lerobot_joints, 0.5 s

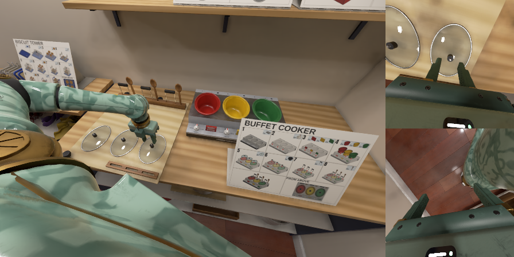R joints 29 29 -128 53 -118 20 -128, 84 -324 558, -26 0 -97, -1 100 0, 110. L joints 64 81 -92 116 92 -77 78, 327 403 931, 0 1 -100, 28 -96 -1, 40. Torso joints 428. Base. Head 30 50. Camera 105 39 1461, 56 32 -77, 50 -87 0
{"right_j1.pos": 28.6, "right_j2.pos": 29.0, "right_j3.pos": -127.9, "right_j4.pos": 52.5, "right_j5.pos": -117.7, "right_j6.pos": 20.3, "right_j7.pos": -128.1, "right_grip.pos": 100, "left_j1.pos": 64.3, "left_j2.pos": 80.5, "left_j3.pos": -91.8, "left_j4.pos": 116.3, "left_j5.pos": 91.9, "left_j6.pos": -77.2, "left_j7.pos": 78.5, "left_grip.pos": 36, "t1.pos": 428.3, "forward.pos": 0.0, "left.pos": 0.0, "turn_left.pos": 0.0, "pan.pos": 30.1, "tilt.pos": 50.0}

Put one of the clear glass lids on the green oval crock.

{"right_j1.pos": 28.5, "right_j2.pos": 29.0, "right_j3.pos": -127.9, "right_j4.pos": 52.5, "right_j5.pos": -117.7, "right_j6.pos": 20.3, "right_j7.pos": -128.1, "right_grip.pos": 100, "left_j1.pos": 60.1, "left_j2.pos": 77.1, "left_j3.pos": -93.2, "left_j4.pos": 111.5, "left_j5.pos": 87.4, "left_j6.pos": -70.8, "left_j7.pos": 76.4, "left_grip.pos": 36, "t1.pos": 428.3, "forward.pos": -0.1, "left.pos": 0.2, "turn_left.pos": 0.0, "pan.pos": 30.0, "tilt.pos": 50.0}
